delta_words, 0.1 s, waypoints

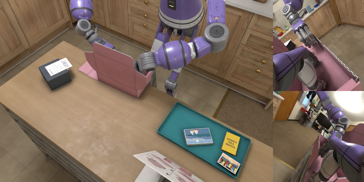R -128 824 854, 26 95 -17, 79 -31 -53, 63, tips 15 8 125, 20 85 125, 4 86 125, -12 87 122. L -26 848 740, 0 100 -1, 81 0 -59, 53, tips 16 -17 124, 21 -87 125, 4 -83 125, -13 -86 122. Base. Camera 864, 0 79 62, 100 0 0

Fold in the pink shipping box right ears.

R left 26 up 1 away 8 tipaway 0 open 27t500486500i501520499m500514500r500513500 L right 6 down 13 near 2 tipright 1 open 6t499508501i501504500m500499500r500500500 B500500501
